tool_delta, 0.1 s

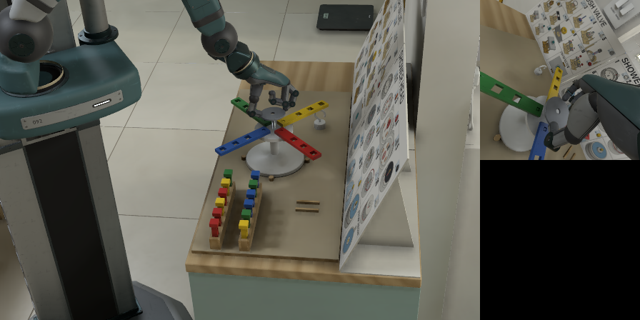R 16 925 1439, 1 99 -13, 94 3 34, 32, tips 16 15 109, 16 79 108, 7 45 63. Base. Camera 1061, -4 59 81, 100 6 0

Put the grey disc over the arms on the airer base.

R499500509500500500485t500506499i501496499m500500500
